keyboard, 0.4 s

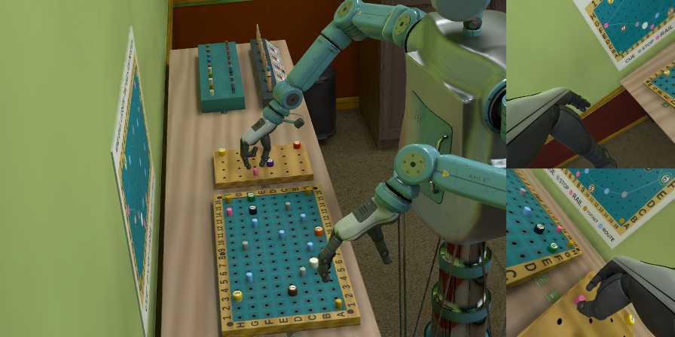R -67 1130 1944, -6 100 -2, -94 -6 -34, 13, tips 15 27 124, 15 66 126, 7 43 74. L 127 861 1104, 0 100 0, 97 0 25, 96, tips 15 12 123, 21 -106 124, 4 -106 125. Base. Camera 1189, -3 51 86, 100 6 0

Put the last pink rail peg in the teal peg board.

R> f13 x13 thumb 0 5 0 index 1 -6 0
